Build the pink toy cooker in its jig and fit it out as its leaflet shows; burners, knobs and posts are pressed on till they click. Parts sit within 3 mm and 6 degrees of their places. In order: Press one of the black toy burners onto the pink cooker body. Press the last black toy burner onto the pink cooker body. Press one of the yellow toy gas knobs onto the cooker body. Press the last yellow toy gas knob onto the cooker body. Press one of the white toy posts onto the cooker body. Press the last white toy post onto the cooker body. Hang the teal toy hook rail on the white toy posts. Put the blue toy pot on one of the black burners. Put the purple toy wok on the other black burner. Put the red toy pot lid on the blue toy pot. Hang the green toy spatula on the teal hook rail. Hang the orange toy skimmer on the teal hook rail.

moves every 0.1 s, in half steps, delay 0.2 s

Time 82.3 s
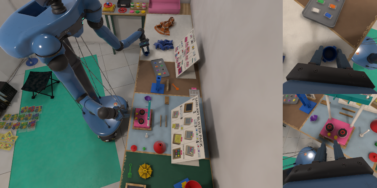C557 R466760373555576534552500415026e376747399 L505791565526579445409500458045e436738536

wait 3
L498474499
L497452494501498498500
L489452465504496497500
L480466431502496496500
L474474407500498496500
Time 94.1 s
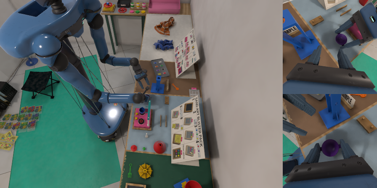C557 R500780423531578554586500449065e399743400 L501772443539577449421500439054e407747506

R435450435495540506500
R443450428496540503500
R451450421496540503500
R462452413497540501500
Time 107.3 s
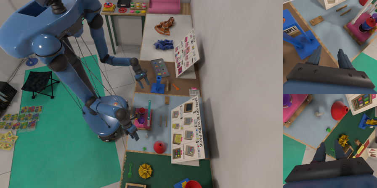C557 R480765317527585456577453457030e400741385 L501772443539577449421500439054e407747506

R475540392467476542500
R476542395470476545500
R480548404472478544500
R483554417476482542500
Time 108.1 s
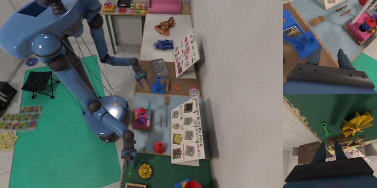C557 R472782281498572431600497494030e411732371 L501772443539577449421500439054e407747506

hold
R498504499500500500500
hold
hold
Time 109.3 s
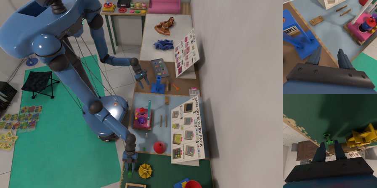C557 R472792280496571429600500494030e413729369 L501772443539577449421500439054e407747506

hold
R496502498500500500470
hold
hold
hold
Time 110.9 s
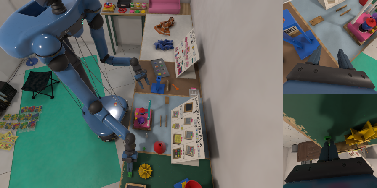C557 R472786281499572431600494492007e409733373 L501772443539577449421500439054e407747506

R517456583520526448500
R519458589527528444500
R519458589530528443500
R517462592532530447500
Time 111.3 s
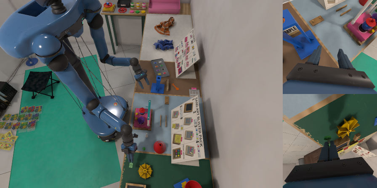C557 R476775301517579440586459471007e401739382 L501772443539577449421500439054e407747506

R519464593536530449500
R520468596537530450500
R519474598540532453500
R518478600543532457500
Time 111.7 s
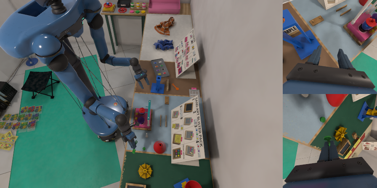C557 R480767319535581453560442445007e394743389 L501772443539577449421500439054e407747506

R520484600546530459500
R519490602550528461500
R519494602552528461500
R520496605554528465500
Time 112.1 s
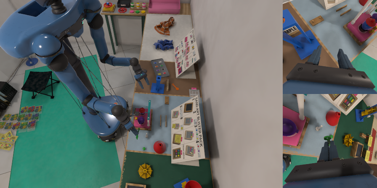C557 R485762341551580469526451417007e387745395 L501772443539577449421500439054e407747506

R519498602554528470500
R515498589549522476500
R513498570541516481500
R515500540526510489500
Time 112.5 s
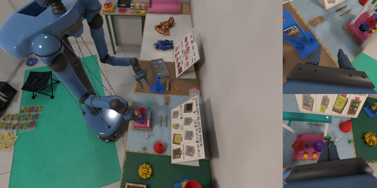C557 R490760365567573488496487401007e380747400 L501772443539577449421500439054e407747506

R517502515512504495500
R512502502
R503502499
hold
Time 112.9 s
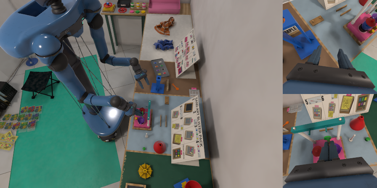C557 R493760371571571494491500400007e380747400 L501772443539577449421500439054e407747506

hold
hold
R504502497
R509502496
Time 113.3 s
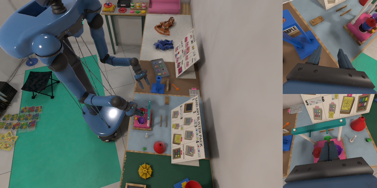C557 R493760371571571494491500400007e380747400 L501772443539577449421500439054e407747506

R511502497
R511502497
R511500497
R511500497
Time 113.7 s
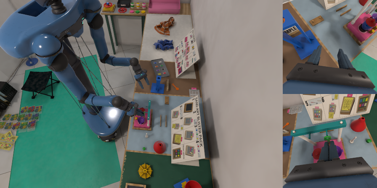C557 R496760371570571494491500400007e383746400 L501772443539577449421500439054e407747506

R510502498
R508504497
R504506497
R499508497
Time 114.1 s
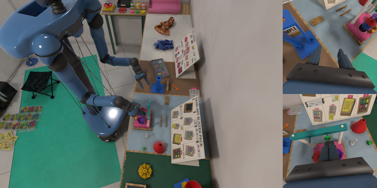C557 R499760370570571494491500400007e385746399 L501772443539577449421500439054e407747506

hold
hold
hold
R498502499500500500510 L488478510500500500476
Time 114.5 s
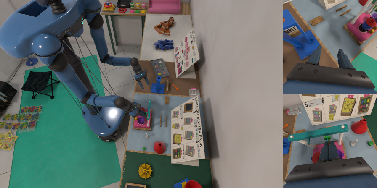C557 R499761370571571494491500400007e385746399 L501772443539577449421500439054e407747506

R494500499500500500509 L486454522502500501500
R478484500502502501500 L508434529
R463472494502504501500 L537422528502502501500
R456480464501506503500 L563424526504502502500
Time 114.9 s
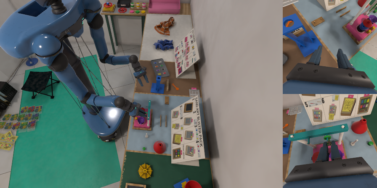C557 R497760370570571493491500400017e384746399 L500763448539577450421500439035e408747505

R455498431502510505500 L579434521504502502500
R455508409501514507500 L591446520504502502500
R452512401501518507500 L595458520502502501500
R451514400501518507500 L599476522502502501500
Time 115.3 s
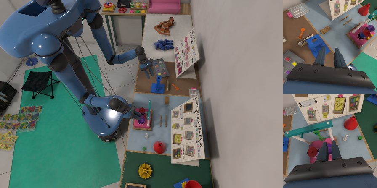C557 R488757358567573489483501401016e382746398 L517748453537579450420500440030e429745499

R453512408502516505500 L601494523502502501500
R464508430500512504500 L598520519502502501500
R476506451500510504500 L594544515504500502500
R487504473 L584564508504500500500
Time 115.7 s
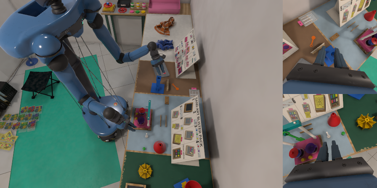C557 R478760339562576482472501404016e383746395 L540747458535580450419499442030e448738498

L573578502503502499500
L562590498
L554594496503500499500
L550594495503500499500
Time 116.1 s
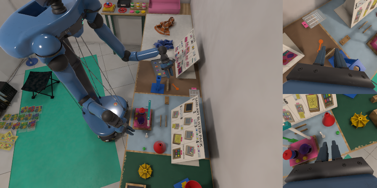C557 R477760336561577481470500405016e383746394 L557763459533581451418499443030e459732497

L546588494503500499500
L534570495503500499500
L522548498
L508524497
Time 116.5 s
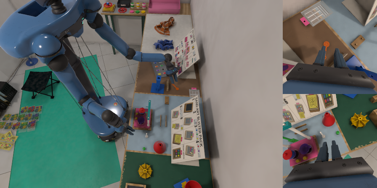C557 R477760336561577481470500405016e383746394 L569782458532582452417500444030e469725496

L496508498500500500500
hold
hold
hold
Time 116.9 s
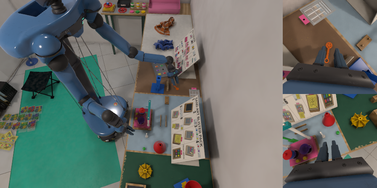C557 R477760336561577481470500405016e383746394 L570784458532582452417499444030e471722496

hold
hold
L494498499
hold
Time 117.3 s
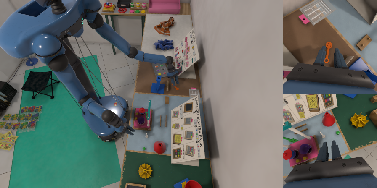C557 R477760336561577481470500405016e383746394 L570784458532582452417500444030e471722496

hold
hold
L502520496
L505538496503502499500
L499542497
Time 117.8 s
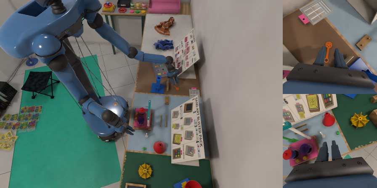C557 R477760336561577481470500405016e383746394 L570785458532582452417500444030e472722496

L496534498
L494518499
hold
L491498500
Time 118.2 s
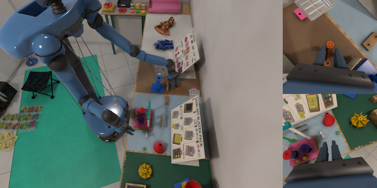C557 R477760336561577481470500405016e383746394 L571794457532582453417500444030e476717495

L491498500500500500470
hold
hold
hold
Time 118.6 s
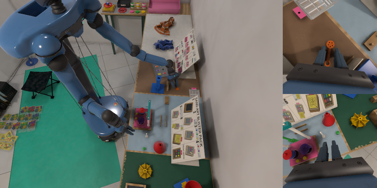C557 R477760336561577481470500405016e383746394 L571794457532582453417500444030e476717495

hold
hold
hold
hold
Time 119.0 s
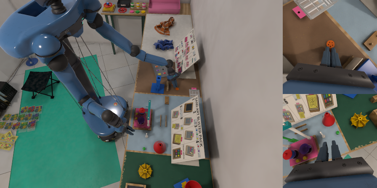C557 R477760336561577481470500405016e383746394 L570794457532582453417500444007e476717495

hold
L496474498502502496500
L496448498503506495500
L496428500507510490500
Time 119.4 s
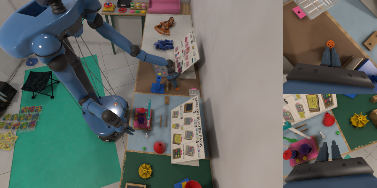C557 R477760336561577481470500405016e383746394 L571792457532582453417501445007e475719495

L495416497510516485500
L486408488516524477500
L473410475522530471500
L455422456523532469500
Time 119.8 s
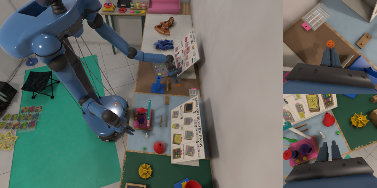C557 R477760336561577481470500405016e383746394 L570774457537582456412516456007e468725495

L441436440525532470500
L433446434526532471500
L429452432526532471500
L428456431526532471500
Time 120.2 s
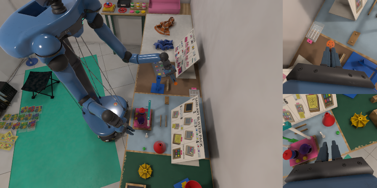C557 R477760336561577481470500405016e383746394 L558759446545580461411542483007e456733490

L427460428528530472500
L427460428530530473500
L426462430532530474500
L426464430531530475500
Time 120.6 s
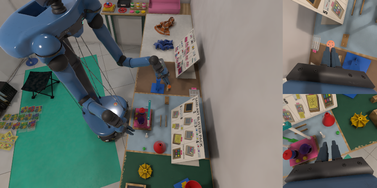C557 R477760336561577481470500405016e383746394 L541748429555576467424563518007e446737484

L429466429533528476500
L428466431534528477500
L426466430534528477500
L424470429534528477500
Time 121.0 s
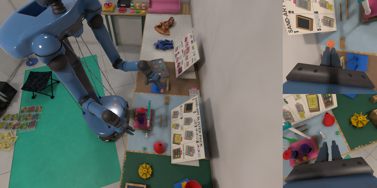C557 R477760336561577481470500405016e383746394 L527741416562574472441567545007e438738478

L423474426536528478500
L423476426536526478500
L423478426538524479500
L422488428539524482500
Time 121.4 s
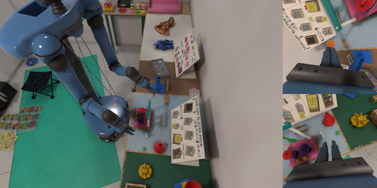C557 R477760336561577481470500405016e383746394 L511735401569569478464559573007e432737469

L424502429539524482500
L434530436539526482500
L445558449541526483500
L469584473542524484500
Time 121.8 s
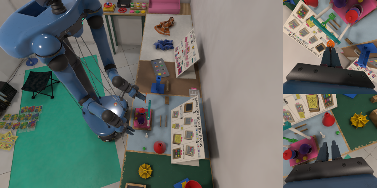C557 R477760336561577481470500405016e383746394 L494737384576563485490534594007e425734460

L490598493541522485500
L500590500536518487500
L500572500528514490500
L507544499516508495500
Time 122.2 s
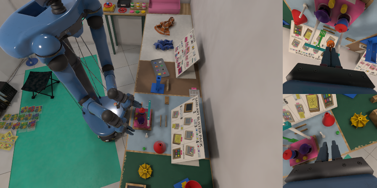C557 R477760336561577481470500405016e383746394 L492754383581559491505508600007e421736462

L514520498507504499500
L510506498
hold
hold
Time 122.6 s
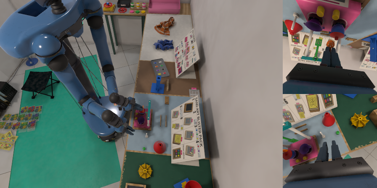C557 R477760336561577481470500405016e383746394 L494760383581558492510500600007e422735462

L503500499
L508500497
L511500497
L511500497499498497500
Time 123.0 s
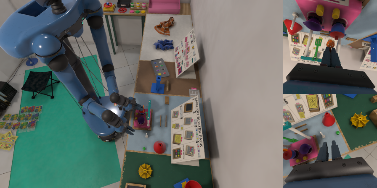C557 R477760336561577481470500405016e383746394 L495760383581558492510500600007e422735462

L511500497
L511500497500500500500
L511500497
L510502498
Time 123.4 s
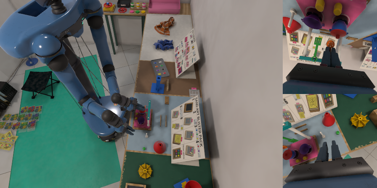C557 R477760336561577481470500405016e383746394 L498760382582557493509500600007e423735461

L508504497
L507504499
L503506499
L499508497
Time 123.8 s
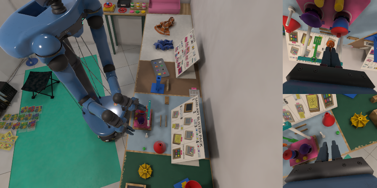C557 R477760336561577481470500405016e383746394 L501760382582557493509500600007e425734460

L496506498
hold
hold
hold
hold
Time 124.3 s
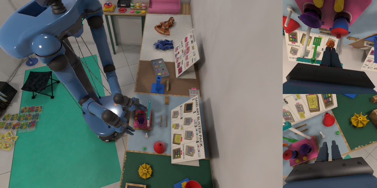C557 R477760336561577481470500405016e383746394 L501761382582557493509500600007e425734460

L499502497
hold
L498502499
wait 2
L498502499
R496502498500500500540 L498502499500500500510
R496502498500500500540 L498502499500500500509
R498502499500500500540
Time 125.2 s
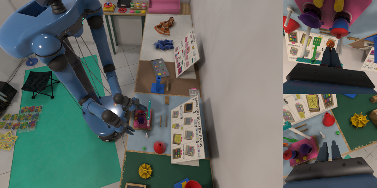C557 R477760336561577481470500405016e383746394 L501761382582557493509500600007e425734460

R498502499500500500540
R496502498500500500540
R496502498500500500540
R498502499501500498540
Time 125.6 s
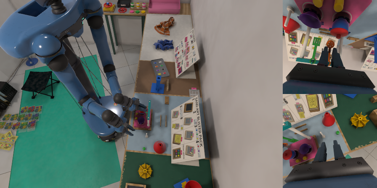C557 R477760336561577481470500405047e383746394 L501761382582557493509500600016e425734460

R498502499501500498540
R496502498500500500500
hold
L495500497
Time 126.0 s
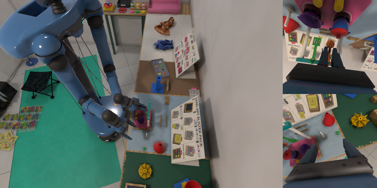C557 R477760336561577481470500405094e383746394 L501761382582557493509500600016e425734460

L478490500
L462474503501500503540
L456458511502500505540
L454444519502500510540
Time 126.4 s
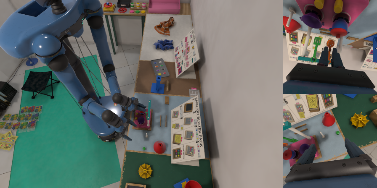C557 R477760336561577481470500405094e383746394 L497759383581558493509500600016e423735461

L452432527502500514540
L452426531502500517540
L454428532501500519540
L458432528502498517540
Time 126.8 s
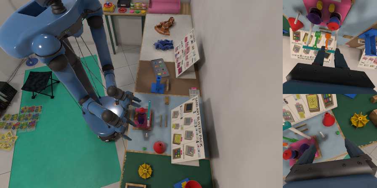C557 R477760336561577481470500405094e383746394 L486742390574567493510500600054e421736463

L467446521502498513533
L475464514502500510500
L487484507502500505500
L496496500
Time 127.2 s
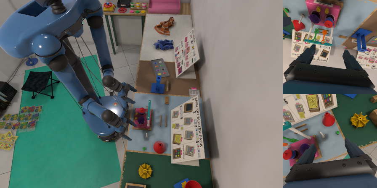C557 R477760336561577481470500405094e383746394 L479732394567574493510501600094e421735460

hold
hold
hold
hold
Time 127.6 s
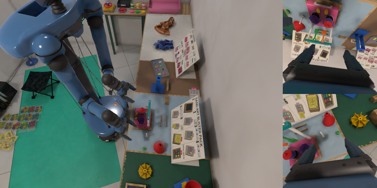C557 R477760336561577481470500405094e383746394 L480732394567574494509500600094e421734459

hold
hold
hold
hold
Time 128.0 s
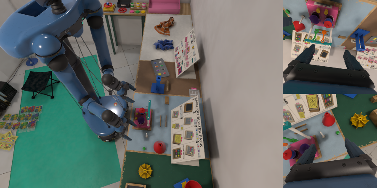C557 R477760336561577481470500405094e383746394 L480731394567574494509500600094e421734459

hold
hold
